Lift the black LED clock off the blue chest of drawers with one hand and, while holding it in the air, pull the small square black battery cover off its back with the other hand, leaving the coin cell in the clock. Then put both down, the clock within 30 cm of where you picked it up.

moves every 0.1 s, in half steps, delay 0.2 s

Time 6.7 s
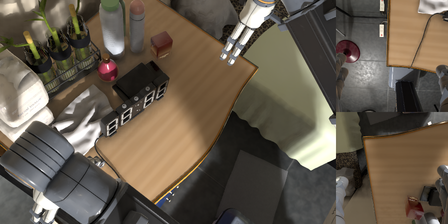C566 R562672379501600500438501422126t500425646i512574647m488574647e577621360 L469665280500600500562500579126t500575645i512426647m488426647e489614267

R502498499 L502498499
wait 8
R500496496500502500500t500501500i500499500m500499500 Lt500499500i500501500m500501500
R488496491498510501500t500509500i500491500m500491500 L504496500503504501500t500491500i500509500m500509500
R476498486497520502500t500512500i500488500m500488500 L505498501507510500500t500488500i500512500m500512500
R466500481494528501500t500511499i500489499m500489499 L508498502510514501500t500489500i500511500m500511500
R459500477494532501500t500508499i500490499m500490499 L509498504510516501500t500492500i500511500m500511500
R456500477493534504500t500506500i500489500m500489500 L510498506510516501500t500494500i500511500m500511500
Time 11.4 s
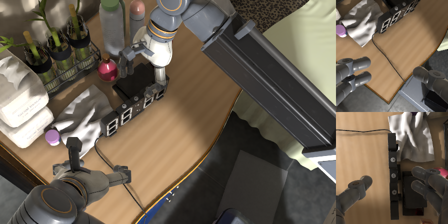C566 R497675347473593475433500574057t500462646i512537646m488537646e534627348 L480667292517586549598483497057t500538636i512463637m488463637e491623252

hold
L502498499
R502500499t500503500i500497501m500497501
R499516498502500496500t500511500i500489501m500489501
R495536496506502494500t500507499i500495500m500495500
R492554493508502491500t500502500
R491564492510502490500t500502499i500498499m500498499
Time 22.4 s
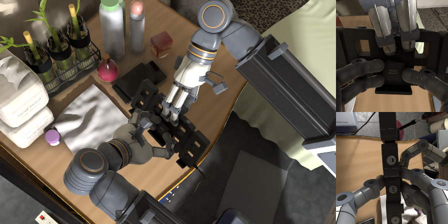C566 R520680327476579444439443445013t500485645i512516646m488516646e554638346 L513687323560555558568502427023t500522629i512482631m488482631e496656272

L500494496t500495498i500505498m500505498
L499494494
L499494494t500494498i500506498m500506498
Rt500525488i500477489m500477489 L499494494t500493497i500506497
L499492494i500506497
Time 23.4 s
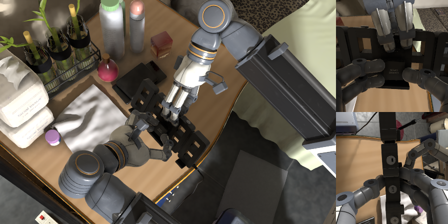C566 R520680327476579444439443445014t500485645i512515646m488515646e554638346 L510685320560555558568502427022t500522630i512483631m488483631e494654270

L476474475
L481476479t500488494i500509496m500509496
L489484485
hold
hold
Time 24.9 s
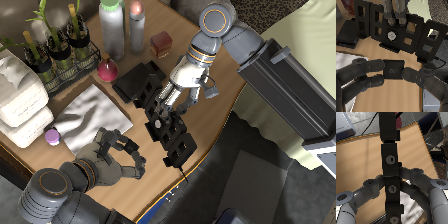C566 R517682329470583452417453470014t500485645i512515646m488515646e555638343 L493680307547570554578495438022t500522631i512483631m488483631e486642262

R492500502499534487500 L482520492478482510500
R492500502499534487500 L482520492476482511500
R492502502498534485500 L482520492476482511500
R493502504500534484500 L483520491476484511500
R493502504501534486500 L482520492477484513500
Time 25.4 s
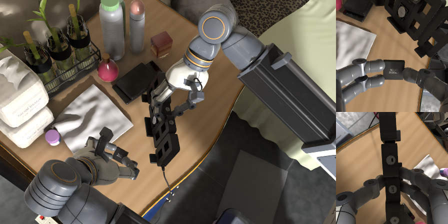C566 R514683330468586461406465498014t500485645i512515646m488515646e554638340 L487686304532584544588491453022t500522631i512483631m488483631e489641265

R493502504499534487500 L482520492477482513500
R493502504499534487500 L482520492478482510500
R492504502498534485500 L482520492478482510500
R492504502498534485500 L482520492476482511500
R493506504499534487500 L484522493476482511500
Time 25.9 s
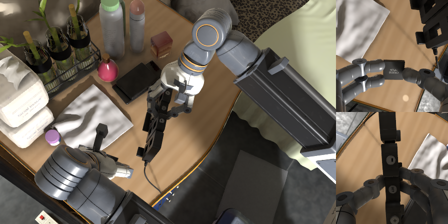C566 R512685332469590470407478528014t500485645i512515646m488515646e551637336 L482693302518594530595492469022t500522631i512483631m488483631e491641270

R493506504499532487500 L482524492478482510500
R492508502498532485500 L482526492478482510500
R490510503498534485500 L482530492476484511500
R491512505499534487500 L483540494476484511500
R493516504501534486500 L484550493480484509500
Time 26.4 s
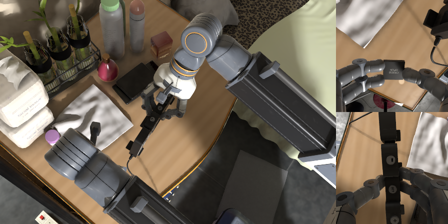C566 R509688333474594478417490555014t500485645i512515646m488515646e546637334 L476700300506599511599496486022t500522631i512483631m488483631e492644278

R494520501499530487500 L488554495486488508500
R494524501500526488500 L494552497491494505500
R497532502500520493500 L499542498
R498536501500512496500 L502532499
R502530499 L503520498
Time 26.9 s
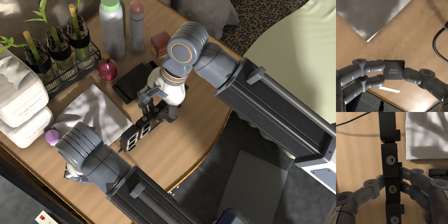C566 R507695335479596484433498574014t500485645i512515646m488515646e541642332 L473714299500600500600500494022t500522631i512483631m488483631e492656283

R502518499 L502514499
R502508499 L502506499
hold
hold
Lt500488492
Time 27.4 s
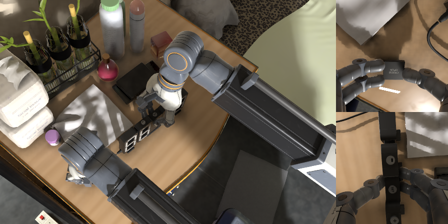C566 R507700335480597484435499576013t500485645i512515646m488515646e541646332 L473718299500600500600500494022t500522631i512483631m488483631e493659283

hold
hold
L502500499
L502502499
L502502499
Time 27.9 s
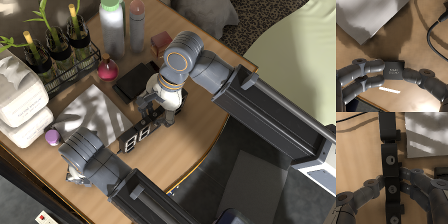C566 R507700335480597484435499576013t500485645i512515646m488515646e541646332 L473718299500600500600500494022t500522630i512483631m488483631e493659283

hold
hold
hold
hold
Rt500514495i500488496m500488496 Lt500494497i500505498m500505498
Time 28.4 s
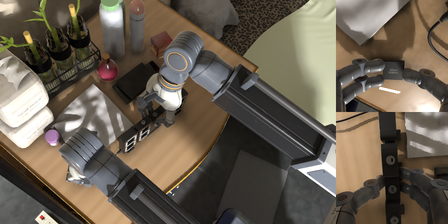C566 R507700335480597484435499576013t500485645i512515646m488515646e541646332 L473719299500600500600500494022t500522630i512482631m488483631e493659283

Rt500501500i500499500m500499500 Lt500499500i500501500m500501500
Rt500499500i500501500m500501500 Lt500502500i500498500m500498500
Rt500498500i500503500m500503500 Lt500503500i500497500m500497500
Rt500497499i500504499m500503499 Lt500505500i500495500m500495500
Rt500492500i500508500m500508500 Li500493500m500493500
Rt500492500
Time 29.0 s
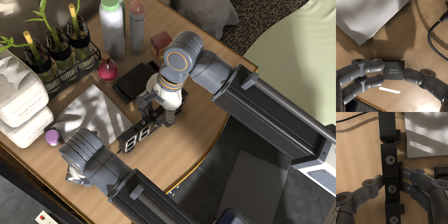C566 R507700335480597484435499576019t500481646i512518646m488518647e541646332 L473719299500600500600500494026t500524630i512481631m488481631e493660283

Rt500495500m500505500 Lt500500499i500497499m500497499
Rm500502500
hold
R502488499 L503488498
R502470499 L502472496
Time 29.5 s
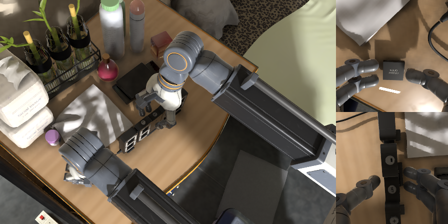C566 R507700335480597484435499576034t500474645i512525646m488525646e541646332 L473719299500600500600500494034t500526629i512475630m488475630e493659283

R502450496 L504452495
R506434494 L506438494
R513424490 L509426495
R521416484 L509416495
R526420478 L509416495
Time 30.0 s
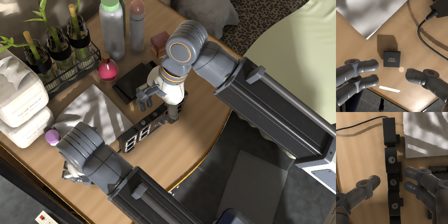C566 R508687334480597484435499576034t500474645i512525646m488525646e542635332 L474707298500600500600500494034t500526629i512475630m488475630e493649282

R526430478 L506426494
R519450485 L504448495
R509474492 L503474498
R503492498
L502498499
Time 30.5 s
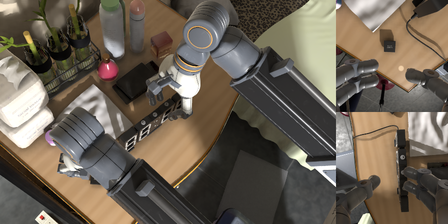C566 R513672330480597484435499576034t500474645i512525646m488525646e546623328 L475691297500600500600500494034t500526629i512475630m488475630e494636282

hold
hold
hold
hold
hold
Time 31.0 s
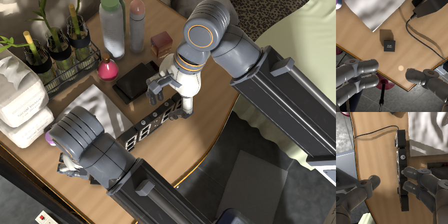C566 R513673330480597484435499576034t500474645i512525646m488525646e546623328 L475691297500600500600500494034t500526629i512475630m488475630e494636282

hold
hold
hold
hold
hold
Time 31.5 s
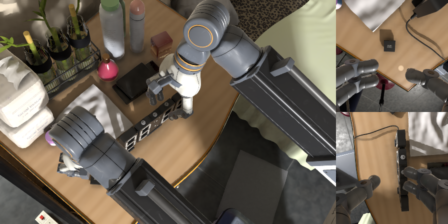C566 R513673330480597484435499576034t500474645i512525646m488525646e546623328 L475691297500600500600500494034t500526629i512475630m488475630e494636282

done
